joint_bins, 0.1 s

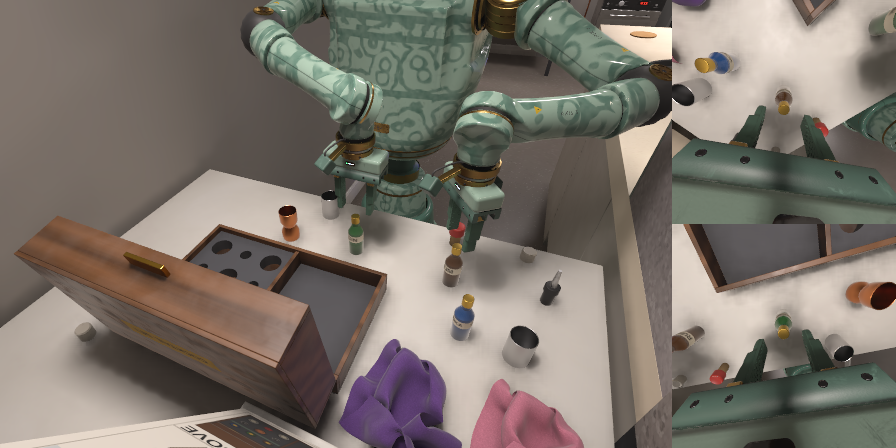R joints 91 -10 -102 66 -117 94 -139, 447 107 127, 1 -1 -100, 12 -99 1, 50. L joints 61 60 -62 109 112 -114 38, 432 314 128, 0 -1 -100, -70 -71 1, 50. Torso joints 387. Base. Camera 964 421 584, -63 -44 -64, -54 84 -5

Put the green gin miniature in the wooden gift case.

122 128 126 125 126 121 130 116 122 125 127 124 119 136 134 116 128 128 128 128
